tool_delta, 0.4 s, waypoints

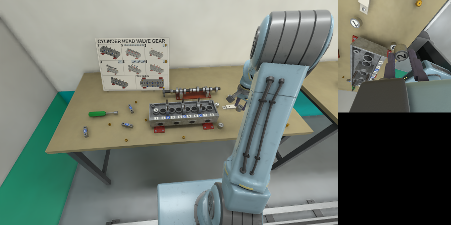R 335 518 488, 0 100 0, 71 0 -70, 27. Base. Camera 672, 0 76 64, 100 0 0

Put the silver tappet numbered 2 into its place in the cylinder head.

R411389475500500532490 B500500500
